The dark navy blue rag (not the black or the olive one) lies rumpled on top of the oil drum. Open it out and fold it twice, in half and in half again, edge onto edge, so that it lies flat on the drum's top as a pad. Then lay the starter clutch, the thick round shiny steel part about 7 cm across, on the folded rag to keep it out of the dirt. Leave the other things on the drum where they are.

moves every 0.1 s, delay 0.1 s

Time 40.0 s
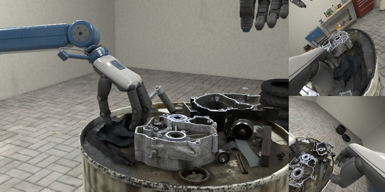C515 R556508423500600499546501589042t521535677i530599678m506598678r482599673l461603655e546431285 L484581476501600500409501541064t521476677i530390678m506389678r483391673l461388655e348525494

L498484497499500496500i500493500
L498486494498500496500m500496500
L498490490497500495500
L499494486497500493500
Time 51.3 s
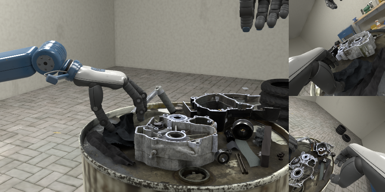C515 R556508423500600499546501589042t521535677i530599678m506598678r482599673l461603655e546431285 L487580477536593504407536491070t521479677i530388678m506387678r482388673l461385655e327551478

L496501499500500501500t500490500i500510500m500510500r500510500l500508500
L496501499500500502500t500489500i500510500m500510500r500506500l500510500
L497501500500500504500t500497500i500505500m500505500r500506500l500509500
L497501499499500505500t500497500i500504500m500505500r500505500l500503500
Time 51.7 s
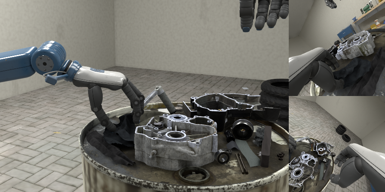C515 R556508423500600499546501589042t521535677i530599678m506598678r482599673l461603655e546431285 L486581477535594504407535491049t521469677i530399678m506398678r482398673l461394655e327551479

L498501499499500506500t500500499i500501500m500501500r500505500l500504500
L498501499499500508500t500494499i500504500m500502500r500505500l500505500
L499501499499500510500t501490498i500506499m500503499r500505500l500506500
L499501500499500511500t501489498i500506499
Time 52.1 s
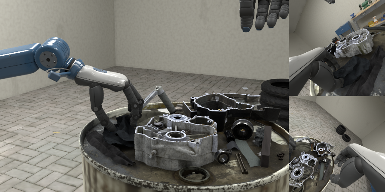C515 R556508423500600499546501589042t521535677i530599678m506598678r482599673l461603655e546431285 L485582476526597502404526490042t522465676i530402678m506402678r482404673l461401655e331548481

L500502500499500512500t500491499i500505499m500504499r500503500l500503500
L501502499499500513500t499507502i500496501m500499501r500495500l500496500
L502501499499500514500t499509502
L502500500499500511500
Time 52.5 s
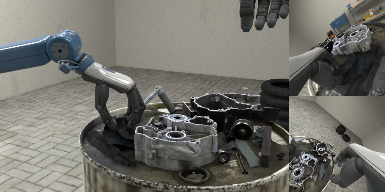C515 R556508423500600499546501589042t521535677i530599678m506598678r482599673l461603655e545431285 L484584476507600501401507490032t522459676i530406678m506405678r482405673l461402655e343541485

Lt500504501m500499500
Lt500501500i500499500
L498499500m500499500
Li500499500
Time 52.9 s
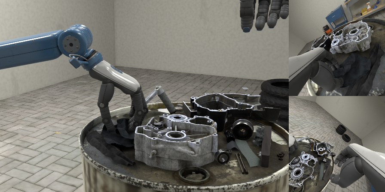C515 R556508423500600499546501589042t521535677i530599678m506598678r482599673l461603655e546431285 L484584476499600500401499490040t521465677i530404678m506403678r482402673l461400655e346540486

L499498499t500501500i500498500m500498500r500499500l500498500
L499496499500501500500t500503500i500495500m500497500r500497500l500496500
L499492500
L499486500500503500500i500498500
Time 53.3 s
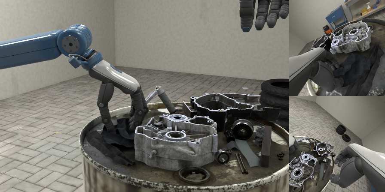C515 R556508423500600499546501589042t521535677i530599678m506598678r482599673l461603655e545431285 L484584476499600500400499490043t521465676i530401678m506401678r482401673l461398655e346540486

L499481500500504499500i500501500
L499479499500506499500
L498480498500508499500
L498482498500511500500
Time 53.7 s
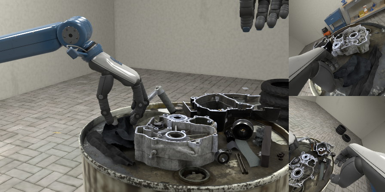C515 R556508423500600499546501589042t521535677i530599678m506598678r482599673l461603655e545431285 L484577476500600500400500497046t521467676i530400678m506400678r482399673l461396655e346535489

L499485498500514500500
L499489497500517500500
L499491496499519500500
L498491495499519500500
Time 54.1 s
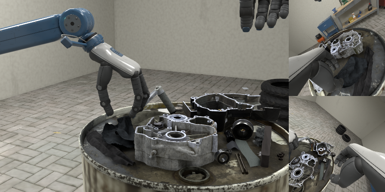C515 R556508423500600499546501589042t521535677i530599678m506598678r482599673l461603655e545431285 L484572475500600501401500516045t521467676i530400678m506400678r482399673l461396655e348532491

L498492496499519500500
L498492496500519499500
L498492496500519500500
L498492495499518500500
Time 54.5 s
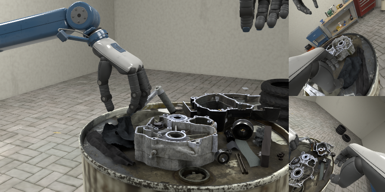C515 R556508423500600499546501589042t521535677i530599678m506598678r482599673l461603655e545431285 L484568474501600501411500546046t521467676i530400678m506400678r482399673l461396655e352528493

L499493495499518500500
L499496496500519500500
L499498496500519501500
L499500495500519501500e521492499
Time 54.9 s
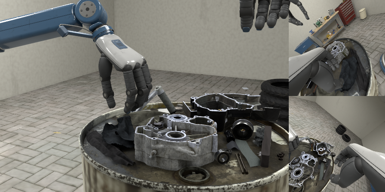C515 R556508423500600499546501589042t521535677i530599678m506598678r482599673l461603655e545431285 L484567472501600500425501566046t521467676i530400678m506400678r482399673l461396655e356526492

L499501495500519501500
L499501495500519500500
L499501495500518500500
L499502495500518500500
